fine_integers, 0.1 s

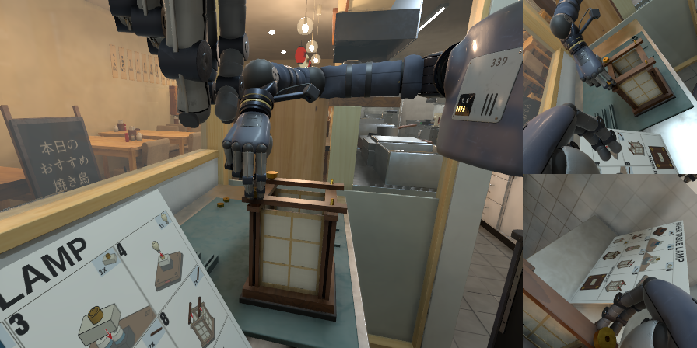R 510 59 235, 0 0 -100, 9 100 0, 17, tips 13 28 124, 24 60 125, 7 61 125, -9 40 61, -21 40 56. L 520 370 384, 0 0 -100, 0 100 0, 20, tips 15 -29 124, 24 -65 125, 6 -64 125, -10 -40 66, -21 -39 60. Base. Camera 482 520 380, 4 -97 -24, -100 -5 2
51034,5907,23549,1472,31355,-50,1730,1310,2848,12396,2393,6007,12532,659,6148,12516,-944,4047,6107,-2060,3961,5551,52032,36956,38360,-42,-31407,19,2021,1477,-2919,12406,2358,-6459,12523,647,-6421,12511,-981,-4032,6606,-2136,-3906,5965,0,0,0

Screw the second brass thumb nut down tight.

51069,5937,23518,3262,31230,-37,164,1731,4633,11902,2214,5064,12238,612,5224,12176,-999,4053,5934,-2081,3959,5414,52095,36985,38373,-40,-31407,18,2045,1473,-2908,12452,2330,-6450,12570,647,-6415,12514,-985,-4024,6532,-2083,-3922,5910,-4,0,-2
